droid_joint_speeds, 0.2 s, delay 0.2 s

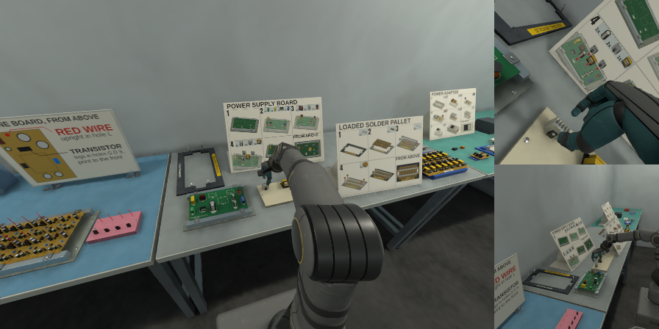R joints -28 4 -44 106 21 36 -28, 508 -76 63, 0 0 -100, 100 0 0, 17, tips 13 19 104, 13 60 105, 6 36 62. Torso joints 341. Base. Camera 24 136 528, 78 -21 -60, -26 -97 0

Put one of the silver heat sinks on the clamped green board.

[0.01, 0.00, 0.01, 0.04, 0.02, -0.04, -0.02, 0.79, 0.000, 0.000, 0.000, 0.000, 0.000, 0.000, 0.000, 0.000, 0.000, 0.000, 0.000, 0.000, 0.00]
